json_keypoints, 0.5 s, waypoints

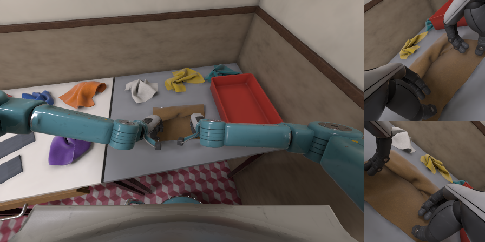R 428 -52 28, 2 6 -100, 100 5 3, 22, tips 15 28 124, 21 65 125, 4 66 125. L 417 97 30, 0 -12 -99, -98 19 -2, 22, tips 15 -28 125, 21 -65 125, 4 -65 125. Base. Head 0 57. Camera 143 0 556, 54 0 -84, 0 -100 0
{"right": {"points": [425.7, -58.3, 147.9, 407.4, -52.7, 27.5, 449.4, -50.6, 28.6], "thumb": [15.3, 28.2, 124.1], "index": [21.0, 64.5, 125.1], "middle": [3.8, 66.1, 125.0]}, "left": {"points": [416.8, 111.6, 148.8, 396.4, 100.9, 29.2, 437.7, 92.9, 30.3], "thumb": [14.7, -28.2, 124.6], "index": [20.9, -65.4, 125.1], "middle": [3.8, -65.2, 125.1]}, "base": [0.0, 0.0, 0.000], "head": [-0.001, 1.000]}

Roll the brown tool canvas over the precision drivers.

{"right": {"points": [425.7, -57.4, 145.2, 407.4, -51.8, 24.9, 449.5, -49.6, 26.0], "thumb": [15.2, 28.4, 124.0], "index": [21.0, 65.9, 125.1], "middle": [4.1, 64.7, 124.8]}, "left": {"points": [416.5, 111.4, 143.8, 396.4, 100.8, 24.2, 437.7, 92.7, 25.3], "thumb": [14.8, -28.3, 124.7], "index": [20.9, -65.5, 125.1]}, "base": [0.0, -0.1, 0.000]}
